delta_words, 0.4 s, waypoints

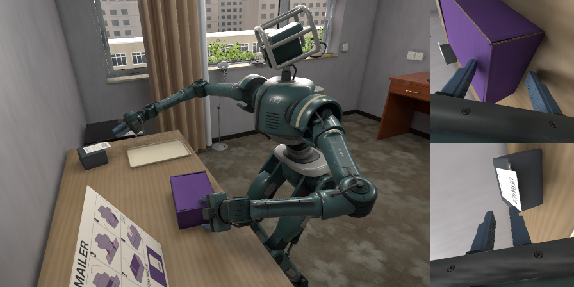R -516 511 1226, -75 32 -58, 25 95 20, 22. L -60 586 690, -51 57 64, 11 79 -60, 73. Base. Camera 1437, -2 43 90, 100 4 0

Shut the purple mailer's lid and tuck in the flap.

R left 20 down 26 near 10 tipnear 7 tipleft 10 L right 4 up 43 near 22 tipnear 9 cw 4 tipright 6 close 44 B500500500
